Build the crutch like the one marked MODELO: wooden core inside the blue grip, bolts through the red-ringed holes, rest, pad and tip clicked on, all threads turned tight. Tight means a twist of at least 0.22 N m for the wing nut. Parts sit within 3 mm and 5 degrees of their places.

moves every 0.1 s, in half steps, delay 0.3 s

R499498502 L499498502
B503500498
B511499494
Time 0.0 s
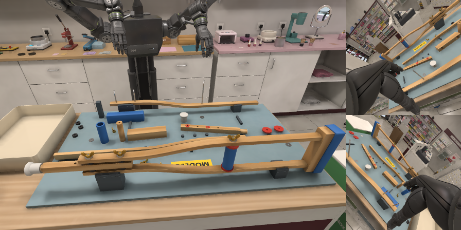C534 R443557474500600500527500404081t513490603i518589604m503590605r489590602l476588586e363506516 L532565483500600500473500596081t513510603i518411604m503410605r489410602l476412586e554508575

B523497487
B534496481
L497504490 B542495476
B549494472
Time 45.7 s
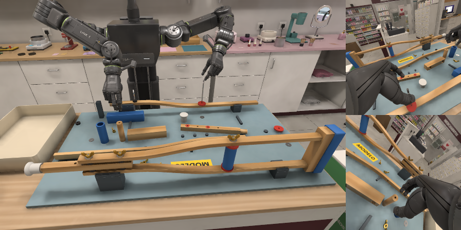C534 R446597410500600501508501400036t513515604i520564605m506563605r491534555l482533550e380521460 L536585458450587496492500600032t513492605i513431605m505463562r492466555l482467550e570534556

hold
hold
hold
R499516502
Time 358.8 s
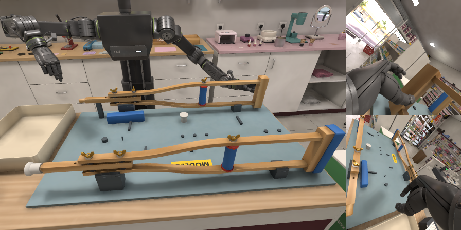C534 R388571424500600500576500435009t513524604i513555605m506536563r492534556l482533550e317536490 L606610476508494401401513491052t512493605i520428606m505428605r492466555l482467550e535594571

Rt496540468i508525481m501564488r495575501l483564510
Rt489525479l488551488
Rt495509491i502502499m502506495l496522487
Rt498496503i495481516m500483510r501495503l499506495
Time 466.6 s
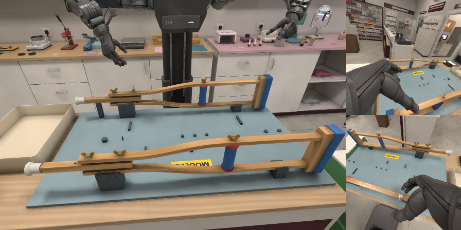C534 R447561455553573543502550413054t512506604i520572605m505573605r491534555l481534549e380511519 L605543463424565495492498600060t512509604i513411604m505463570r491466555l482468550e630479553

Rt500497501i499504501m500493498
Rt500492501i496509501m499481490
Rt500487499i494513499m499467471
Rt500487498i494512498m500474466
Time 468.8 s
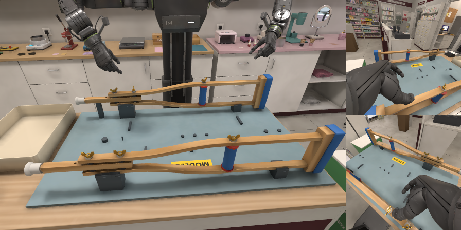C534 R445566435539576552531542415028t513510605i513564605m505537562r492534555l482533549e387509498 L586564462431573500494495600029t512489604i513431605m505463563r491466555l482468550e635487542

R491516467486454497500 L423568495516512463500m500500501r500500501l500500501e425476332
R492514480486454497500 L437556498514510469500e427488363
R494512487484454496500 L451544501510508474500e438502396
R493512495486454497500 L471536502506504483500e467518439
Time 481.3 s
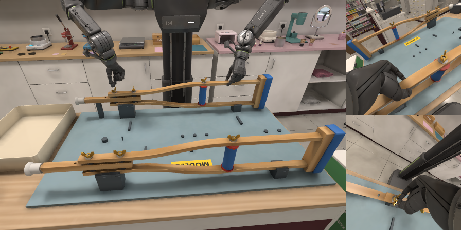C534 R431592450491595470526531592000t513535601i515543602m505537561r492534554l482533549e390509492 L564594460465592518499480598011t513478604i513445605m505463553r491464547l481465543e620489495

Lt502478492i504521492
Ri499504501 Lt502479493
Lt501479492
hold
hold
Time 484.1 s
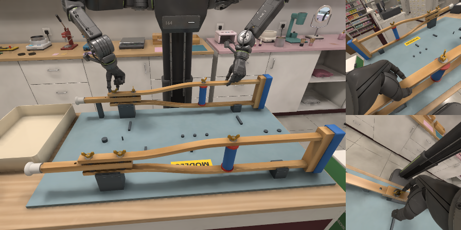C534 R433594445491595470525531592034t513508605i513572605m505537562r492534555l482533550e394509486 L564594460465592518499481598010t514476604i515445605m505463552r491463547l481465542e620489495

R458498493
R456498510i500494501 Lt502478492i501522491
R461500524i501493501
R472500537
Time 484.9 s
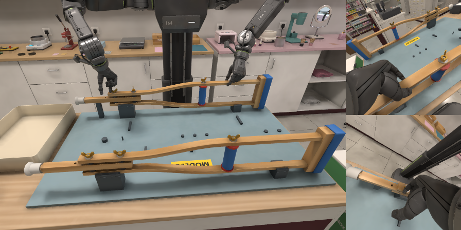C534 R424594441492595470526531591031t513508605i511567606m505537562r492534555l482533550e393510488 L564594460465592518500480598010t514477604i512445605m505463552r491463547l481465542e620489495

R543502516i500508500 Lt502488496i502511497
R544500497i500508500 Lt502489497i502511497
R541498481i499507500 Lt502488497
R527498467 Lt502485495i502515495
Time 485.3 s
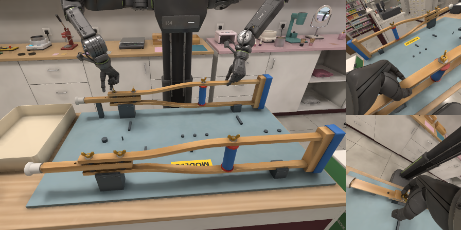C534 R426594447491595470526531591030t513508605i514564605m505537562r492534555l482533550e391509491 L564594460465592518500481598011t513477604i513445605m505463552r491463547l481465542e620489495

R512498460 Lt502483495i502517495
R494498459i498499500
R479498465i498496500 Lt502483494i503517494
R465500479i498494500 Lt502484495i503516495
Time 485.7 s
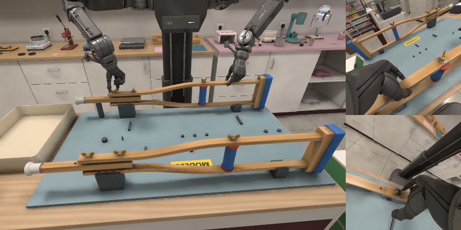C534 R433595445491595470525531592035t513508605i514575605m505537562r492534555l482533550e394509486 L564594460465592518500481598011t513477604i513445605m505463552r491463547l481465542e620489495

R456500492i500492500 Lt501487496i502514496
R456500510i501491500 Li501513496
R461500524i502491500
R476500536i503492501e481494529 Li502512496
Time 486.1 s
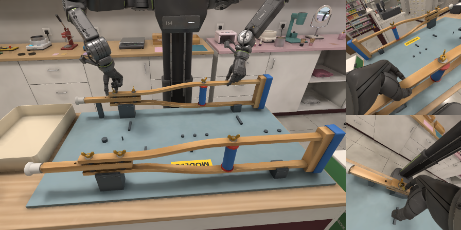C534 R430594439492595471526531592037t513508605i511577605m505537562r492534555l482533550e396510484 L564594460465592518500481598010t514477604i513445605m505463552r491463547l481465542e620489495

R489498541 Lt501487497
R500486530t500506500i502496501 Lt501486496i502513496
R508476520t500510499i501493500 Lt501481494i502517494
R525476530t500510500i500491500 Lt502477492i503520493
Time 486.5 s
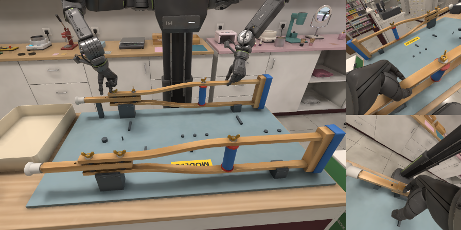C534 R425594441492595470526531591031t513508605i511566605m505537562r492534555l482533550e393510488 L564594461465592518500480598011t514477604i513445605m505463552r491463547l481465542e620489495

R541488545t500511500i500495500
R539498546t500509500i500495500
Rt500505499i500493499 Lt502479493
Rt502520493i504476491m500500498r500500498l501500498 Lt502481494i503518494
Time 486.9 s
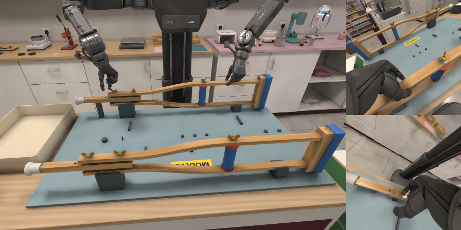C534 R425591445492595470526531591019t513516604i513558605m505537562r492534555l482533550e391509491 L564594460465592518500480598011t513477604i513446605m505463552r491463547l481465542e620489495

Rt500502500i499500500m500500501r500499500l501500500 Lt502483495i503517495
Rt501514496i502489496m500500499r500500499l500500499 Lt501485495i502514495
Rt499494502i498511503m500500501r500500501l500500501 Lt501487496i502513496
Rt499494502i499508502 Lt501489497i502510497
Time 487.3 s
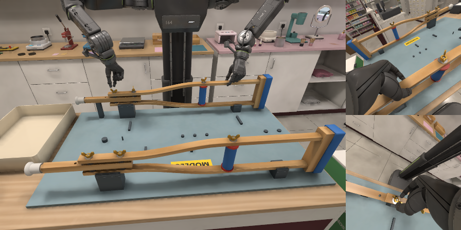C534 R430591451491595470526531591001t513528603i514546603m505537562r492534555l482533550e390509493 L564594461465592518500480598010t513477604i513445605m505463552r491463547l481465542e620489494

Lt501487497i502512497
Lt501482495i502517495
Lt502480494i503518494
Lt501482494i503517494
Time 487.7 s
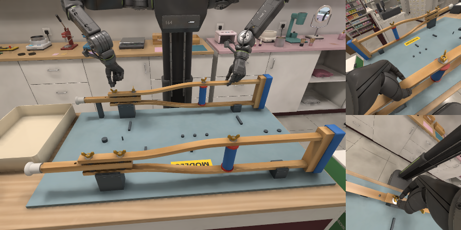C534 R430591450491595470526531592001t513529603i513549604m505537562r492534555l482533550e390509492 L564594460465592518500480598011t513477604i513445605m505463552r491463547l481465542e620489495

Lt501485496i502514496
Lt500488496i501512496
Li502511497
R501498503500506500500 Lt500491497i501508498
R502502501500544500500 Lt501489497i502510497
R505506498500586500500e495502515 Lt501483495i502515495
R505506498500620500500 Lt502480494i503518494
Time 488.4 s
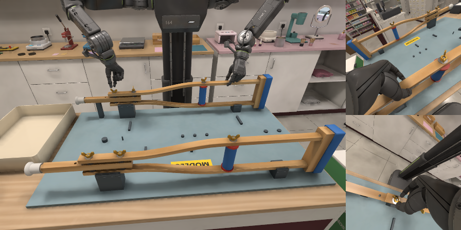C534 R430591450491595470526531592007t512526605i513552605m505537562r492534555l482533550e390509492 L564594460465592518499480598011t513478604i513445605m505463552r491463547l481465542e620489495

R505504498498624499500 Lt502477492i503520492
R503510499499592497500 Li504521492
R502520501 Lt502479493i504520493
R501524503 Li503519493
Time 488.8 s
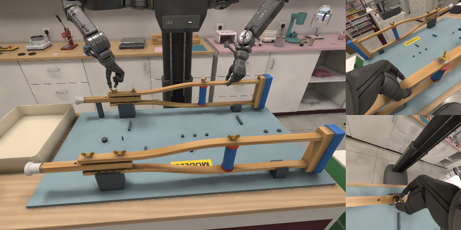C534 R430592450480595476559531575007t512526605i513552605m505537562r492534555l482533550e389510494 L564594460465592518499480598011t513477604i513445605m505463552r491463547l481465542e620489495

R501522503500508500500 Lt501478492i501521492
R500512500500532500500
R500506500500564500500 Lt500479493i501520493
R501500498500588500500
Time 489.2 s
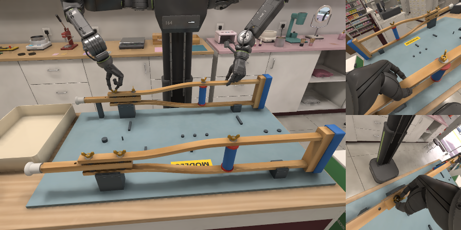C534 R431595450473595485584531546007t512526605i513552605m505537562r492534555l482533550e388511497 L564594461465592518499480598010t514477604i515445605m505463552r491463547l481465542e620489495

R501498498500596500500
R501498496500598500500i499500500 Lt501483494i502516494
R501498496498600499500 Lt501487496i502512496
R499498496498600499500 Lt501491498i502509498
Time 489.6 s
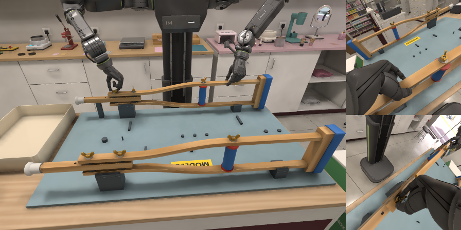C534 R430597450470595494593531519007t512525605i513553605m505537562r492534555l482533550e387512499 L564594460465592518499480598010t514477604i513445605m505463552r491463547l481465542e620489495

R499498497500600500500t502500500 Li501509498
R498498499500600500500 Lt501486496i502514496
R496500499500600500500 Lt501484495i502515495
R496498499500600500500 Lt501486496i502513496
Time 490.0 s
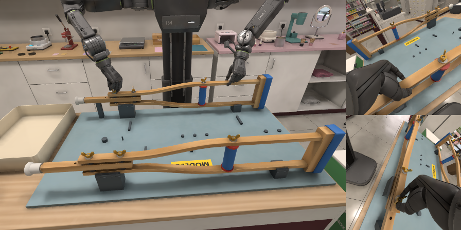C534 R431597449471595511588531465007t512525605i513553605m505537562r492534555l482533550e384513504 L564594460465592518499480598011t513477604i513445605m505463552r491463547l481465542e620489495

R496498499500600500500
R496498501499600502500t502501499 Lt501484495i502514496
R496498501497600501500 Li502515495
R496498501497600501500
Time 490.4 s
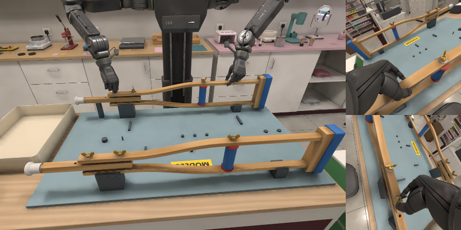C534 R430597449482595526555531422008t512525605i513553605m505537562r492534555l482533550e383514508 L564594460465592518499480598011t513477604i513445605m505463552r491463547l481465542e620489495

R496498501498600499500t502501500
R497498503500600500500t501502500i500497500m500500499
R496498505500596500500m500500498r500500498l500500499
R497498503500568500500l500500498
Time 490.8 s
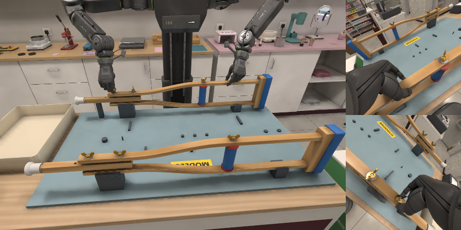C534 R430597449498595531503531405008t513525604i513553605m505537562r492534555l482533550e383514508 L564594460465592518499480598011t514477604i513445605m505463552r491463547l481465542e620489495

R499500504500536500500t501504500i500498499m500500498 Lt500483494
R499500502500512500500 Li502516495
Rt502504499
Ri500499500
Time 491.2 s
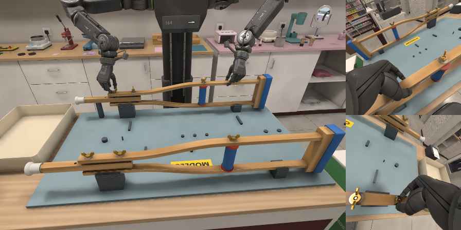C534 R430597449515595527453531417008t511524604i513552606m505537561r492534554l482533549e384515505 L564594460465592518500480598011t513477604i513445605m505463552r491463547l481465542e620489495

R501498503t502503499 Lt501483495i503515495
R501496503500474500500t502502500i499500500m500500501
R504492501500428500500t502501500i499501500r500500501l500500501 Lt501485496i502514496
R506488502500384500500t502499500i499503500m500500502r500500502e490488522 Lt501484495i502515495
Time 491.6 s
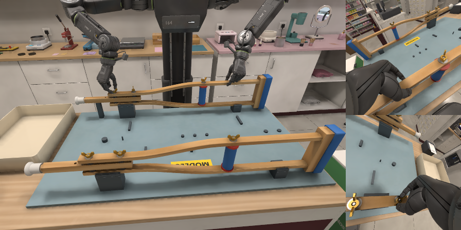C534 R430597449517595526449531420007t510524604i513552605m505537560r492534553l482533548e384516505 L564594460465592518499481598011t513477604i513445605m505463552r491463547l481465542e620489495

R508484503500360500500i500503500l500500501 Lt501482495i502516495
R508482503498352499500l500500501
R507484505498352499500m500500501
R507484505498350499500 Lt500484495i502515495
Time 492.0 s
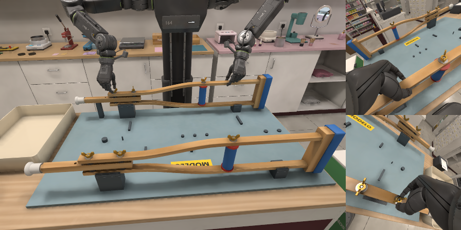C534 R430596449504595531487532406008t512524604i513554605m505537561r492533555l482533549e383515507 L564594460465592518499480598011t513477604i513445605m505463552r491463547l481465542e620489495

R504484506498350499500 Lt500485495i502514496
R504486506500350500500 Lt500487496i501512496
R504490508500350500500e512494462
R503494510500350500500t500502500i500497500e517492453
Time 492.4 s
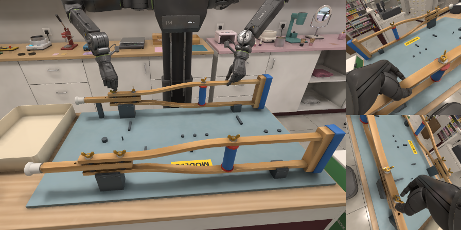C534 R430593450479595523564531430010t512524604i513555605m505537562r492534555l482533550e383514509 L564594460465592518499480598011t513477604i513445605m505463552r491463547l481465542e620489495

R502498511501350498500t500503499i500496499m500500498r500500499l501500499 Lt501484495i503515496
R500498511501350498500t500502500i500498500m499500500r500501500l501500500 Lt501481493i503518494
R499498508500350500500r500500501 Lt501480493i503519494
R495500507500350500500m500500501r500500501l500500501e524496451 Li502518494
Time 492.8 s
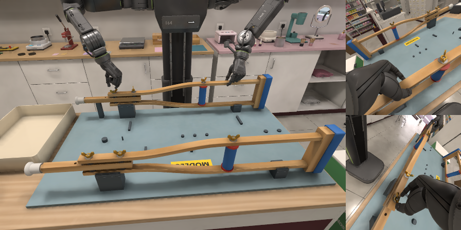C534 R430592450469595498595531504009t512524604i513554605m505537562r492534555l482533550e384513504 L564594460465592518499480598011t513477604i513445605m505463552r491463547l481465542e620489495

R495504507500350500500 Lt501482494i503517494
R496512505500376500500 Lt501484495i503515495
R499518504500422500500 Lt501485496i503514496
R499522502 Lt501486496i502513496
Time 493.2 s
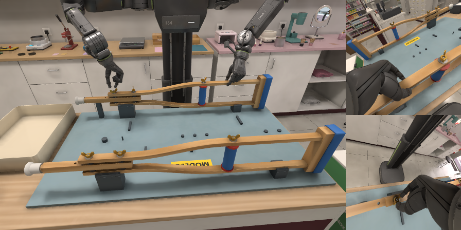C534 R430592450482595475558531576007t512526604i513553606m505537562r492534556l482533550e388513497 L564594460465592518499480598010t513477604i512445605m505463552r491463547l481465542e620489495

R499522502 Lt500485496i501514496
R501516503499516502500
R504508501499548502500 Lt500485495
R506502502499576502500 Lt500486496i502513497
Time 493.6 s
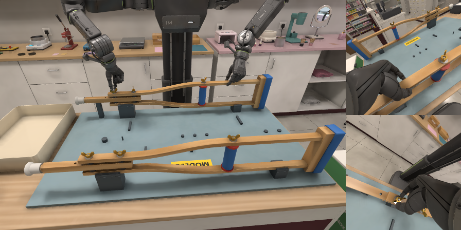C534 R430595450495595470519531593007t512526604i513553606m505537562r492534556l482533550e390513493 L564594460465592518499480598011t513477604i514445605m505463552r491463547l481465542e620489495

R504500499500592500500e490498516 Lt500488497i502511497
R504498499500596500500 Lt500489497i502510497
R503498497500598500500t502501500 Lt500492498i501508498
R505498498500596500500t504501500 Lt500493498i501506498m500500501l501500501
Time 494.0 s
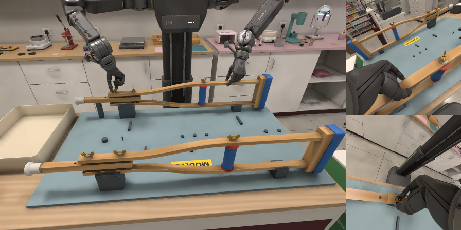C534 R430597450486595472544531584007t512525604i513553605m505537562r492534556l482533550e390514493 L564594460465592518499480598011t513477604i513445606m505463552r491463547l481465542e620489495

R503500497498598499500 Lt500490497i501509497r500501500
R503500497498596499500t506501500 Lt500489497i501510497
R501500498498598499500i499500499 Lt501484495i502515495
R501498496498596499500t507502500 Lt502475491i504523491
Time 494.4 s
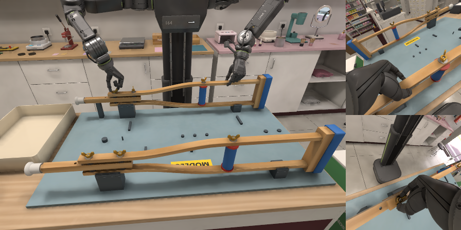C534 R430597450473595485582531547008t509525604i513553606m505537562r492534556l482533550e388514497 L564594460465592518499480598012t513478604i513445605m505463553r491464547l482465543e620489495

R501498496498598499500t507502500i498500500e489496524 Lt502472488i505527488
R501498498498580499500t506502500i499500500 Lt502472488r500499500
R500498500500550500500t504504499i500498499m500500499r500500498l500500499 Lt502473489i505526489
Rt504504499i500498499m500500498l500500498 Lt502474490l500500499
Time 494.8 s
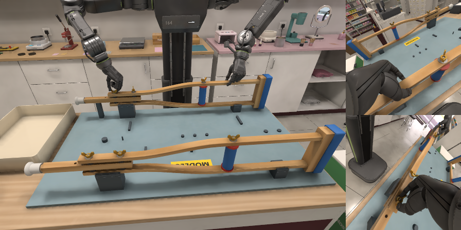C534 R430597450469595501595531496008t510525604i513554605m505537562r492534556l482533550e385514502 L564594460465592518499480598010t513477604i513445605m505463553r491464547l482465543e620489495

Rt504504499r500500498 Lt501476491i504523491r500500499
R499498502498502499500m500500498r500500498 Lt501480493i503519494
Lt500484495i502516496m500499499
Lt500486496i501514496
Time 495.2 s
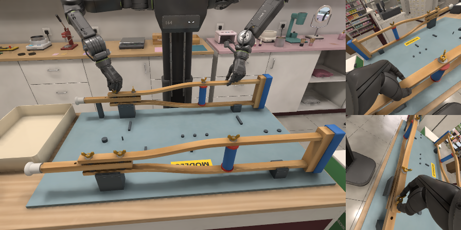C534 R430597450470595510590531469008t509525604i514554605m505537561r492534554l482533549e384514504 L564594460465592518499481598010t513476604i513445605m505463553r492464547l482465543e620489495

R502498501500506500500 L501500503t500491497i502510497
R501498498500530500500 Lt500493498i502508498
R501498496500558500500 Lt500494499i501506499m500501502r500500501l500500501
R499498496499580502500 Lt500490497i501510497
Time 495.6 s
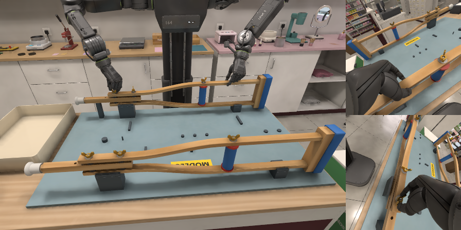C534 R430597450471595510590531468008t509526604i514555605m505537560r492534553l482533548e384514505 L564594460465592518499481598011t513477604i512445605m505462552r492464547l482465542e620489495

R497498497499588502500 Lt500483495i502517495
R497498497500590500500 Lt501481494i503519493
R495498496498592499500 Lt501480493i503520493m500499499
R495498496498592499500 Lr500500499
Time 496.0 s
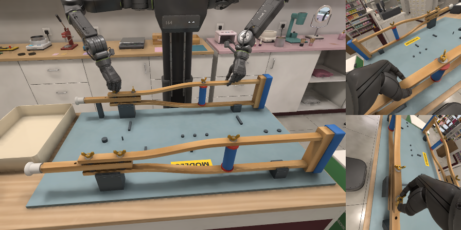C534 R431597450475595519575531442007t507525604i514554605m505537560r492534553l482533548e384514506 L564594460465592518499480598011t513477604i513444605m505463554r492464548l481465543e620489494

R494498498497588501500
R494498498499562502500
R494498500499534502500 Lt500482494i503518494
hold
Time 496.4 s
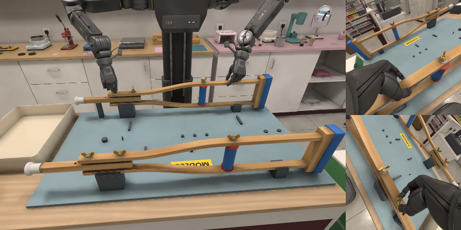C534 R431597449489595529536531412007t505525603i515553605m505537560r492534553l482533548e383515508 L564594460465592518500481598010t513476604i512445605m505462553r492464547l481465543e620489494

R496498501 Lt500484495i503517495
Lt500485495i503516495
Li502515496
R496498501499512502500 Lt499487496i501514496
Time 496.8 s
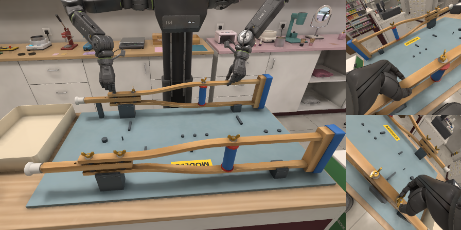C534 R431597449495595530518531407007t504525603i515552605m505537560r492534553l482533548e383515508 L564594460465592518500481598011t513477604i513445605m505462553r492464547l481465543e620489494

R496498501499532502500 Lt499486496i502515496
R494498500499550502500e502496490 Lt499487496
R493498502500558500500 Li502514496
R494498500500550500500 Lt499488497i501512497
R495498502499532502500 Lt499490497i501511497
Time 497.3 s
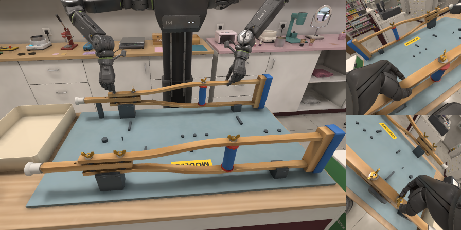C534 R431597449497595531509531405007t504525603i515552605m505537560r492534553l482533548e383515508 L564594460465592518500481598011t513477604i513445606m505462553r492464547l481465543e620489494

Li501510497
Lt499491498i501508498
Li501508498
R497498501 Lt499486496i502512496
